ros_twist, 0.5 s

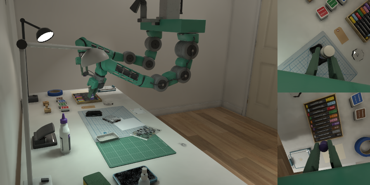R 557 -263 907, 0 26 -97, 100 0 0, 23. L 612 150 860, 27 -36 -89, -80 -59 -1, 23. Base. Camera 936 1583 1298, -39 -88 -27, -91 41 2

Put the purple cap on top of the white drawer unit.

right_twist: {linear: {x: -0.064, y: -0.228, z: -0.031}, angular: {x: -0.04, y: -0.01, z: 0.00}}
right_gripper: {position: 0.014}
left_twist: {linear: {x: 0.045, y: 0.076, z: -0.009}, angular: {x: -0.02, y: -0.01, z: 0.54}}
left_gripper: {position: 0.014}
cmd_vel: {linear: {x: 0.000, y: 0.000}, angular: {z: 0.000}}
